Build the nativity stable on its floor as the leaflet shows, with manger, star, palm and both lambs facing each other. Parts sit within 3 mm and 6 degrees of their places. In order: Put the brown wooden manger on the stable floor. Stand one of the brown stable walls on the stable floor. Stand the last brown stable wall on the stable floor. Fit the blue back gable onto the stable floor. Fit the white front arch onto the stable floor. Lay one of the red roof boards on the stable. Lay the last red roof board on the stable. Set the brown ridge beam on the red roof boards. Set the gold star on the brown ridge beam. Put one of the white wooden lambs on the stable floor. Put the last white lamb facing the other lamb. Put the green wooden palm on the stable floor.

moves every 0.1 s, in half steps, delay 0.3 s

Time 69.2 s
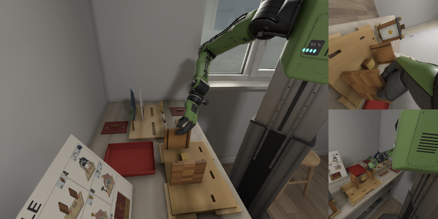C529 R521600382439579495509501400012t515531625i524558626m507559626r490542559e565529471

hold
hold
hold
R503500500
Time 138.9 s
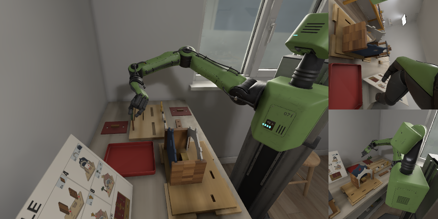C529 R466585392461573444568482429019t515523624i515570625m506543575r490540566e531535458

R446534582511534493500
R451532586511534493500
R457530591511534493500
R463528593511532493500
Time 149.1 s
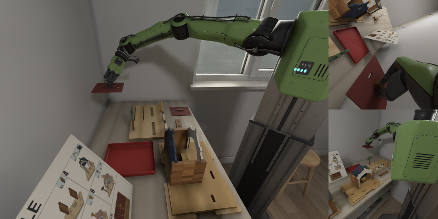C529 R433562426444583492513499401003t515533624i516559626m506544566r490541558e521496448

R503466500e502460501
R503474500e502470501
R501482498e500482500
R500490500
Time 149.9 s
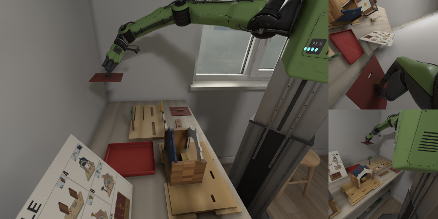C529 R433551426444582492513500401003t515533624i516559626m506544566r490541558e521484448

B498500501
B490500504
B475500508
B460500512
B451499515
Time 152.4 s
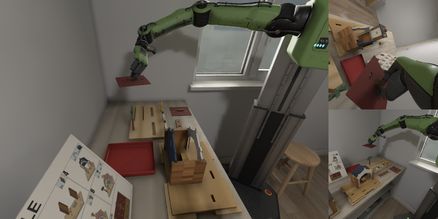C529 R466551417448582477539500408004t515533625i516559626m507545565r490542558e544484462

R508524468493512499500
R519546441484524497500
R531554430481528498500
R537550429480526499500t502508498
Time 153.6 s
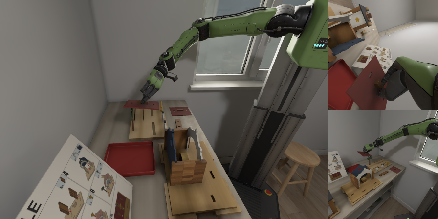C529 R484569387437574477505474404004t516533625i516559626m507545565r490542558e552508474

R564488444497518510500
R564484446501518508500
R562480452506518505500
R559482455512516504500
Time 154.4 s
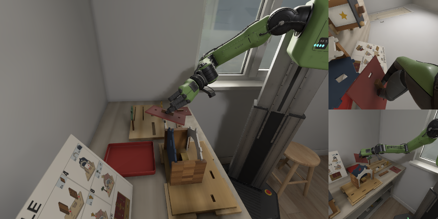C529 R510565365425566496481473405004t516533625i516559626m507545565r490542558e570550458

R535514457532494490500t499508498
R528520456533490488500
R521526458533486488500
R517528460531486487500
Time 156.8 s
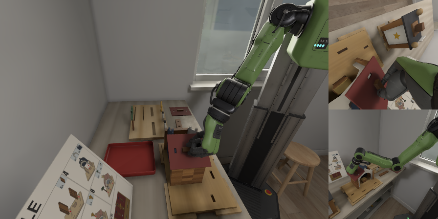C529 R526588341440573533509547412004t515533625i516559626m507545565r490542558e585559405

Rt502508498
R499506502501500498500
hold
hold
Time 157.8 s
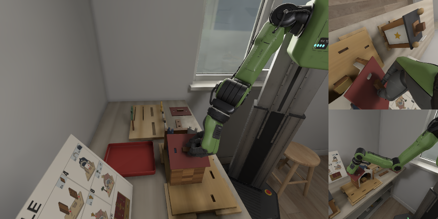C529 R525587341440573533509547412003t515533625i516559626m507545565r490542558e585559404

hold
hold
hold
R500502503501500498500
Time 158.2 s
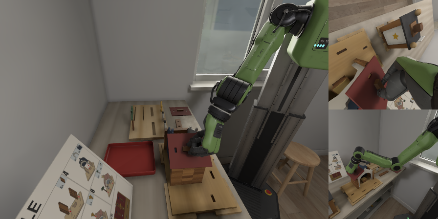C529 R526586340441573533509548413004t515533625i516559626m507545565r490542558e585558403

R500504503504500498500
R499506504
R499508504
R501508506
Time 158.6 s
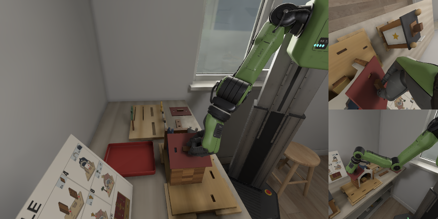C529 R526586340441573534510548413004t515533625i516559626m507545565r490542558e584558403

R501508506502498501500
R499508504
R500506503
hold
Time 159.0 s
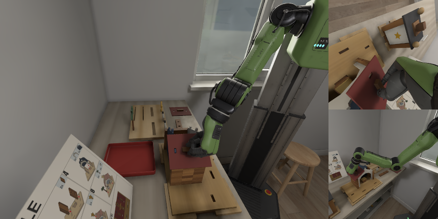C529 R526588341441573535510549413004t515533625i516559626m507545565r490542558e585559404

hold
R500500500t501506498i501494498
Rt500502500i500498500
Rt500499500i500501500
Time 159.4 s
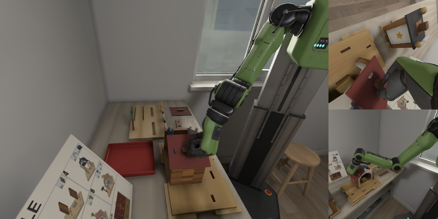C529 R525589342440573535510550414006t515532625i515560626m507545565r490542558e585559404

Rt500498500i500502500
Rt500497500i500503500
Rt500496500i499504500
Rt500494500i499507500m500499503r500499503
Rm500499504r500499505
Rt500498499i500503499m500500503r500499505
Rm500500502r500499504
Rm500500502r500499503
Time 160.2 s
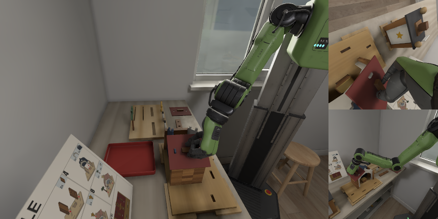C529 R525589342441573535510550414013t515527625i515566626m507544567r490542560e585559404

Rm500500502
Rm500500502
Rm500500502
Rm500500502
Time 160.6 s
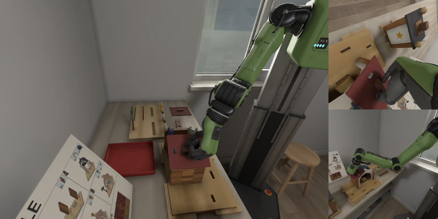C529 R525589342440573535510550414015t515526624i515568625m507544571r490540566e585559404

Rm499500502
hold
R500498500t500494500i500505500m500500502
R500490500t500486500i500514500
R502478501t500483500i500517500
R504468501
R508460499i500505500
R522448502500502497500
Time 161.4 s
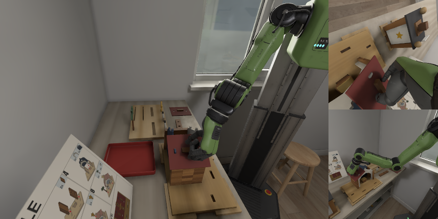C529 R525587342440572535510550414029t515517624i515578625m506544574r490540566e584559404

R537436505499502494500
R546428507499502494500
R546432507499502494500
R529456506501502496500
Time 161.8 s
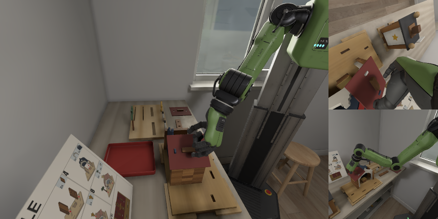C529 R529578342441573535510549414042t515508624i515586625m506544575r490540566e584558402

hold
hold
hold
R500500500500500500500
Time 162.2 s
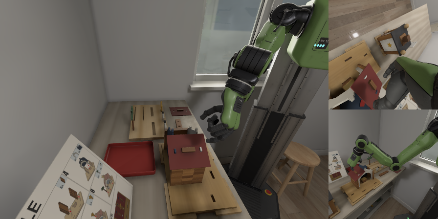C529 R537566343444575535511548413042t515507624i515586625m506544575r490540566e585557399

hold
B500500497
B500500488
B500500476
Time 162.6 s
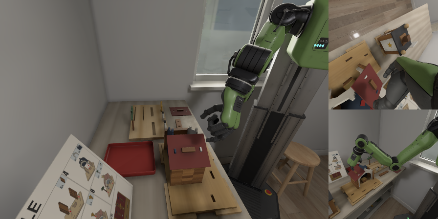C529 R537566343444575535511549413042t515507624i515586625m506544575r490540566e585556399

R500500503 B500500464
B500500452
R500500503 B500500442
R499500502 B500500435
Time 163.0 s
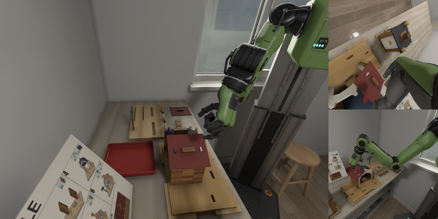C529 R533566350446575538507549413042t515507624i515586625m506544575r490540566e583557405

B499500430
B499500425
R502498501 B499500423
R502498501500502500500 B499500422
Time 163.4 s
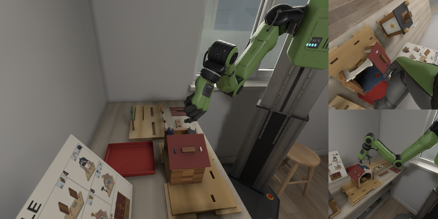C529 R521566376454575547491549413042t515507624i515586625m506544575r490540566e580557422

B499500425
R500500500500500500500 B499500430
B499500437
B499500445
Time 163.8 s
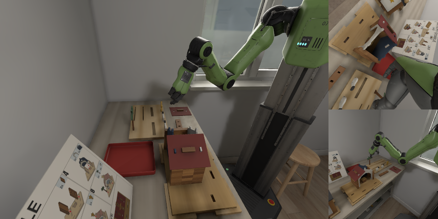C529 R513566412466575556471549418042t515507624i515586625m506544575r490540566e581556442

B500500455
B500500466
R500500497 B499500478
B499500491
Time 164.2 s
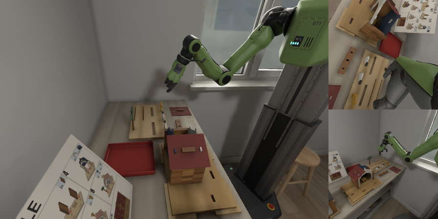C529 R512566440477575562457549424042t515507624i515586625m506544575r490540566e584556457

hold
hold
R498500499
hold
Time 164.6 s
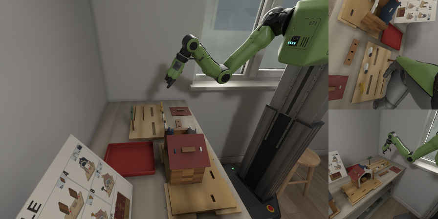C529 R513566449480575563453549427042t515507624i515586625m506544575r490540566e586556461

hold
hold
R504528514496514505500
R507556529491530508500
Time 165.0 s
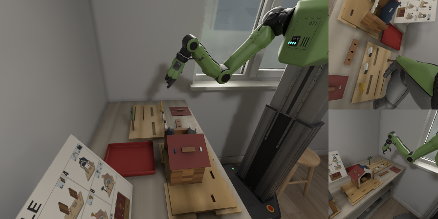C529 R513566449480575563453549426042t515507624i515586625m506544575r490540566e586556461

R511566537490534510500
R513564539488534511500
R517564537488534511500
R518564535487534513500
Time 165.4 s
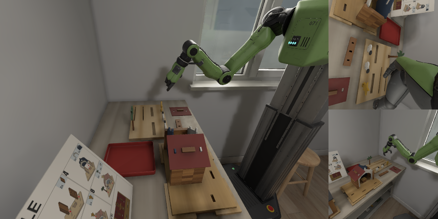C529 R515576454487578562439543434042t515507624i515586625m506544575r490540566e591560466

R519562536487532513500
R523560539487530513500
R524560540486530514500
R527560540483530515500
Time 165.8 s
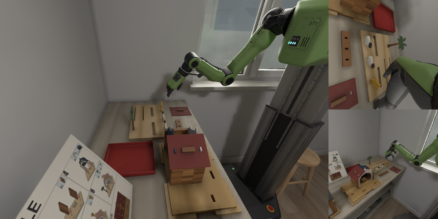C529 R519590461495583556420531448042t515507624i515586625m506544575r490540566e601565476

R528556538482530516500
R532554536480530515500
R535550536480528515500
R536548535479526514500
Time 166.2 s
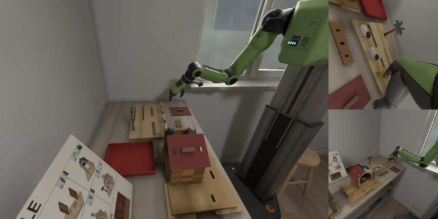C529 R524603470498589546408516465042t515507624i515586625m506544575r490540566e612567487

R534542531480522512500
R530532527482518509500
R517518514491510505500
hold
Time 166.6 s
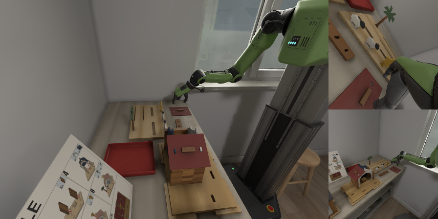C529 R532613477497594533402503482042t515507624i515586625m506544575r490540566e624565497

R500500500500500500500
hold
R500504500
R500522500497500500500
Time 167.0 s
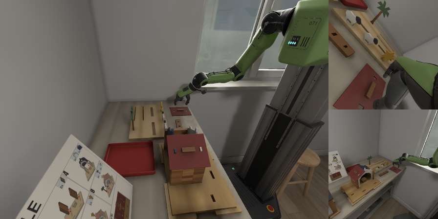C529 R534616478496596529401499487042t515507624i515586625m506544575r490540566e626565500

R500540497496500499500
R500542497496500499500
R500532500
R500524500498500499500
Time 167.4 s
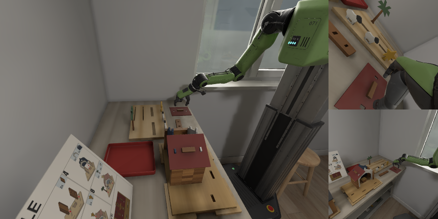C529 R534620478496596527401500487042t515507624i515586625m506544575r490540566e627565499

R500518500498500499500
R500510500
hold
hold
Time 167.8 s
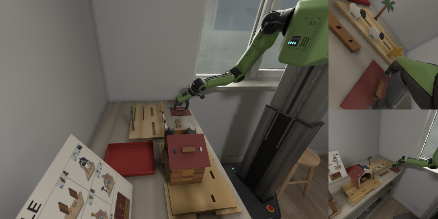C529 R534626478497597525401500487042t515507624i515586625m506544575r490540566e627566497

hold
Rt500507501i500495500
hold
Ri500495500
Rt500503500i500495500
Ri500495500
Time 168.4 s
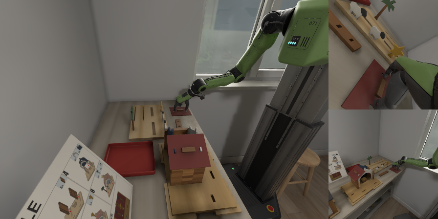C529 R534627478497597525401500487037t515511624i515583625m506544575r490540566e627566497

Rt500503500i500495500
Rt500504500i500495500
Rt500504500i500495500
Rt500501500i500498500
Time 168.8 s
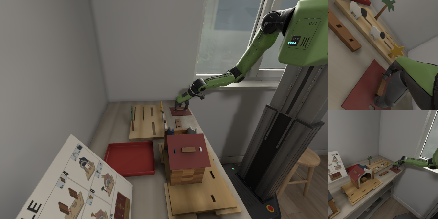C529 R534627478497597525401500487030t515515625i515577625m506544575r490540566e627566497

Rt501506499i501494499m500500498r500500499
Rm500500497r500500497
Rt501508499i501492499m500500497
Rm500500497r500500497
Rm500500497r500500497
Rm500500497
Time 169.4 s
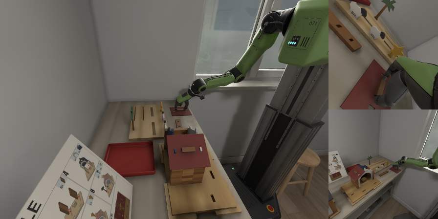C529 R534627478497597525401500487026t515517625i515574625m506544571r490540563e627566497

R500492500m500500497r500501497
R501480498502500501500
R498464496502502501500m500500497
R496448492
R486442470496506502500
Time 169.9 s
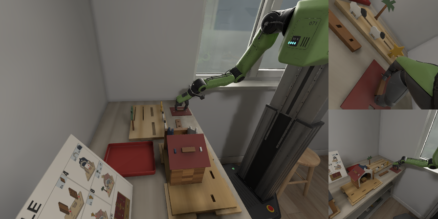C529 R534625478497597526401500487027t515517625i515574626m507544567r490541559e627566498

R470444442487512503500
R457444423480516502500
R454444417477516502500
R459442418476514501500
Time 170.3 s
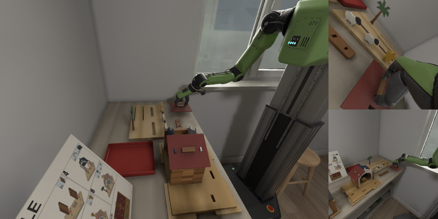C529 R532615474496597524400498491027t515517625i515574626m507544565r490541559e623566495

R465440420476514501500
R466436421476512501500
R469432421477510500500
R471430422479508501500
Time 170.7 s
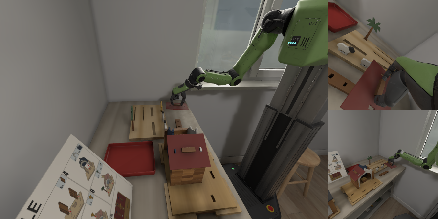C529 R522603456497600507400497502027t515517625i515574626m507544565r490541559e613569482

R475428423479508501500
R480428427478506498500
R484428431480506499500
R488436442483504499500
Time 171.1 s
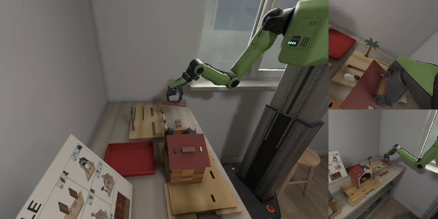C529 R516588438496600491401497510027t515517625i515574626m507544565r490541559e604567468

R491452457487502500500
R496470473492502501500
hold
hold
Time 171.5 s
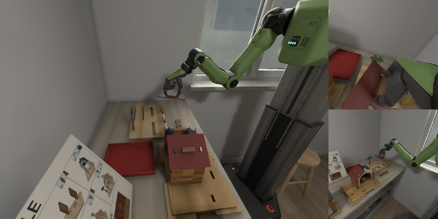C529 R513574424497597478401500515027t515517625i515574626m507544565r490541559e596564458

hold
B500500504
B500500517
R500500497 B500500536
